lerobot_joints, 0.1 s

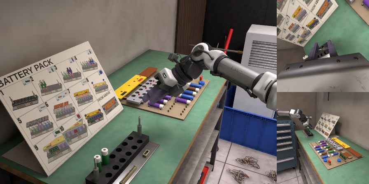R joints -86 90 88 126 127 66 -13, 752 184 136, 69 15 -71, -37 -77 -53, 31. Torso joints 622. Base. Camera 503 918 557, 33 -83 -45, -93 -37 0
{"j1.pos": -85.9, "j2.pos": 89.7, "j3.pos": 87.8, "j4.pos": 126.3, "j5.pos": 127.1, "j6.pos": 66.3, "j7.pos": -12.7, "grip.pos": 28, "t1.pos": 621.6, "forward.pos": 0.0, "left.pos": 0.0, "turn_left.pos": 0.0}

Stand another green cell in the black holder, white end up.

{"j1.pos": -81.2, "j2.pos": 95.3, "j3.pos": 91.1, "j4.pos": 129.3, "j5.pos": 125.8, "j6.pos": 65.0, "j7.pos": 0.2, "grip.pos": 28, "t1.pos": 621.6, "forward.pos": 0.0, "left.pos": 0.0, "turn_left.pos": 0.0}
